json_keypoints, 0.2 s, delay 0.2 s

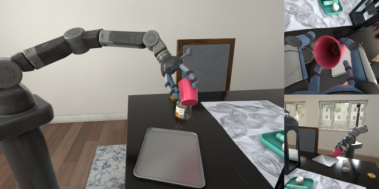R 479 -601 174, -2 -71 -70, -97 17 -15, 116, tips 0 -66 147, 40 0 153, 0 66 147, -40 0 153. Camera -87 -863 391, 69 62 -37, 66 -75 -2
{"arm": {"points": [481.3, -516.0, 258.5, 545.4, -613.0, 184.1, 412.5, -589.7, 164.3], "thumb": [0.0, -66.0, 146.6], "index": [40.1, 0.2, 153.1], "middle": [0.0, 66.3, 146.8], "ring": [-40.0, 0.0, 153.1]}}

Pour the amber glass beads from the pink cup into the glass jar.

{"arm": {"points": [486.9, -516.5, 256.0, 551.4, -611.2, 179.0, 416.3, -596.3, 168.3], "thumb": [0.0, -65.8, 146.0], "index": [32.7, 0.0, 151.8], "middle": [0.0, 66.4, 146.1], "ring": [-31.6, 0.0, 151.8]}}
